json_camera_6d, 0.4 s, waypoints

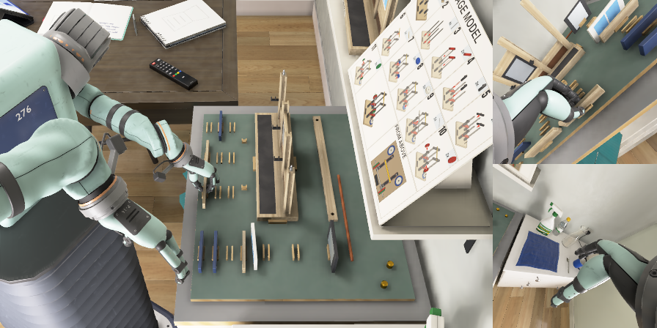R -131 133 748, 0 65 76, 85 40 -35, 81, tips 13 -10 103, 18 89 104, 3 90 105. L -109 64 1365, 0 65 76, -100 0 -1, 3, tips 13 -32 104, 18 -48 105, 4 -48 105. Base. Camera 1106, 0 -65 -76
{"right": {"position": [-0.131, 0.133, 0.748], "rotation": [0.527, -0.643, 0.556, 0.850, 0.398, -0.345], "gripper": 0.081, "thumb": [0.013, -0.010, 0.103], "index": [0.018, 0.089, 0.104], "middle": [0.003, 0.090, 0.105]}, "left": {"position": [-0.109, 0.064, 1.365], "rotation": [0.008, 0.757, -0.653, -1.000, 0.003, -0.008], "gripper": 0.003, "thumb": [0.013, -0.032, 0.104], "index": [0.018, -0.048, 0.105], "middle": [0.004, -0.048, 0.105]}, "base": [0.000, 0.000, 0.000]}

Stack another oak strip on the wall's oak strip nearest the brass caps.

{"right": {"position": [-0.132, 0.133, 0.748], "rotation": [0.527, -0.643, 0.556, 0.850, 0.398, -0.345], "gripper": 0.081, "thumb": [0.013, -0.010, 0.103], "index": [0.018, 0.089, 0.104], "middle": [0.003, 0.090, 0.105]}, "left": {"position": [-0.087, 0.037, 1.332], "rotation": [0.008, 0.762, -0.647, -1.000, 0.004, -0.008], "gripper": 0.000, "thumb": [0.015, -0.044, 0.099], "index": [0.017, -0.041, 0.102], "middle": [0.004, -0.045, 0.103]}, "base": [0.000, 0.000, 0.000]}
